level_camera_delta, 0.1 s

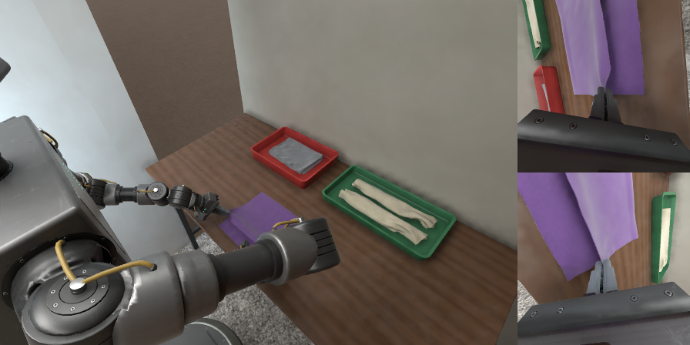R -3 883 479, 52 71 48, 52 -71 48, 2. L -215 883 707, 69 71 16, -69 71 -16, 2. Base. Camera 1755, -6 68 73, 100 9 0

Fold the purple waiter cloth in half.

R499502498500500500498 L499502499500500500498 B500500500
